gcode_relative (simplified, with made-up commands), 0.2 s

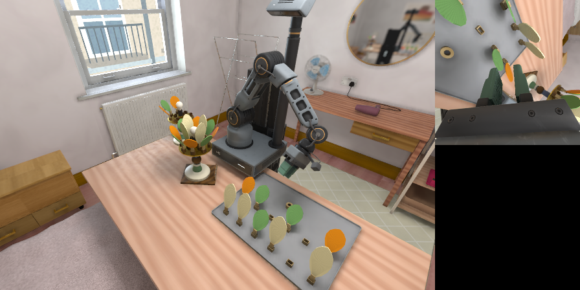R 212 368 1016, 58 -23 -78, 72 -31 62, 22. Base. Camera 859 657 1573, -58 -61 -54, -72 70 -1

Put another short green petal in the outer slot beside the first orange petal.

G91 G1 X-4.8 Y33.9 Z-26.2 A-0.8 B0.0 C8.1 S22.1
